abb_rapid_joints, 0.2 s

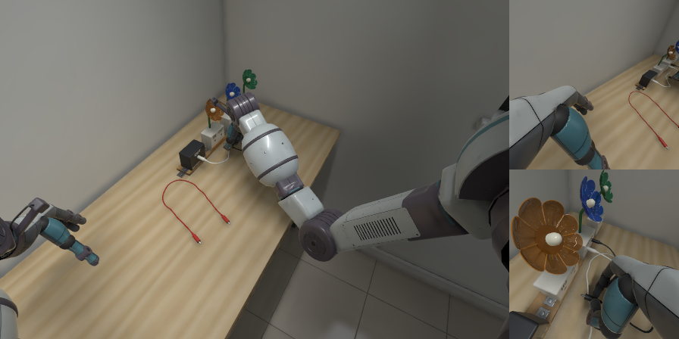R joints 50 0 23 92 -26 -98 67, 763 -442 44, 26 29 -92, -1 -95 -30, 0, tips 25 43 133, 27 68 136, 9 56 78. L joints 89 42 -70 83 89 -62 22, 804 132 180, -33 -33 -88, -90 38 20, 119, tips 22 14 152, 30 -130 154, 6 -130 154. Torso joints 494. Base. Camera 309 264 795, 31 -62 -72, -88 -48 4
T_ROB_R: MoveAbsJ [50.4,-0.4,22.9,91.5,-25.6,-98.0,67.4], vmax, fine, tool0;
T_ROB_R: g_MoveTo 0.0;
T_ROB_R: Set_thumb [24.5,43.2,132.6];
T_ROB_R: Set_index [27.4,67.8,135.7];
T_ROB_R: Set_middle [8.6,56.4,78.3];
T_ROB_L: MoveAbsJ [89.4,42.5,-69.6,83.2,88.6,-61.7,22.2], vmax, fine, tool0;
T_ROB_L: g_MoveTo 119.0;
T_ROB_L: Set_thumb [21.5,13.6,151.9];
T_ROB_L: Set_index [29.9,-129.6,153.6];
T_ROB_L: Set_middle [5.8,-130.1,154.5];
Set_torso [494.1];
Set_base [0.0,0.0,0.0];

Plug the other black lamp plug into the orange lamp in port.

T_ROB_R: MoveAbsJ [52.6,-0.6,22.6,88.1,-27.2,-97.2,70.0], vmax, fine, tool0;
T_ROB_R: Set_thumb [25.6,50.4,129.5];
T_ROB_R: Set_index [28.4,60.5,131.4];
T_ROB_R: Set_middle [8.6,56.4,78.5];
T_ROB_L: MoveAbsJ [89.4,42.4,-69.6,83.2,88.6,-61.7,22.1], vmax, fine, tool0;
